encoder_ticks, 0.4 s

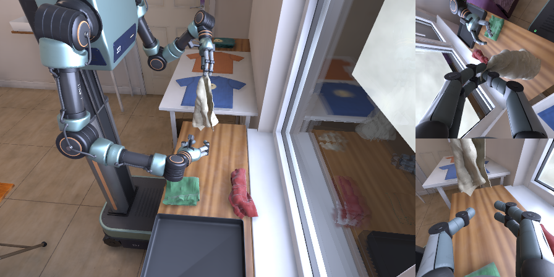R joints -12 14 90 87 -72 -7, 396 -110 171, 24 91 -34, 97 -25 0, 34, tips 0 -26 146, 12 25 146, -12 25 146. L joints 7 14 128 64 -108 -27, 409 112 383, 11 -69 -71, -42 62 -66, 0, tips 0 2 145, 12 -5 147, -12 -2 146. Torso joints 826. Base. Camera 488 -839 846, -6 75 -66, 100 8 1
1916,2208,3069,3033,1224,1974,34,0,-26,146,12,25,146,-12,25,146,2132,2211,3507,2771,815,1746,0,0,2,145,12,-5,147,-12,-2,146,826,0,0,2048

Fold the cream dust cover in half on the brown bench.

1915,2208,3069,3033,1224,1973,34,0,-27,146,12,25,146,-12,25,146,2141,2192,3510,2742,784,1761,0,0,-24,128,12,16,136,-12,18,135,826,0,0,2048
